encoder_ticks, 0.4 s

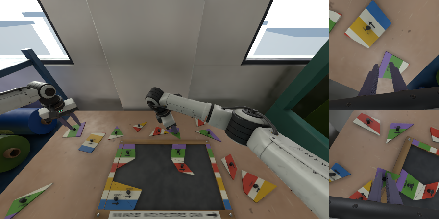R joints 73 0 -82 65 -124 106 -45, 528 -58 78, 11 -37 -92, -96 -27 -1, 11. L joints 85 58 -98 65 85 -71 -129, 557 512 79, 13 12 -98, -68 74 0, 31. Torso joints 389. Base. Head 0 42. Camera 154 0 565, 74 0 -67, 0 -100 0
2881,2052,1111,2784,634,3250,1541,11,3017,2711,932,2788,3011,1238,584,31,389,0,0,2048,2049,2526

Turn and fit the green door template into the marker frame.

2923,1997,982,2831,803,3227,1812,0,2985,2674,934,2648,3009,1302,520,31,389,0,0,2048,2049,2526
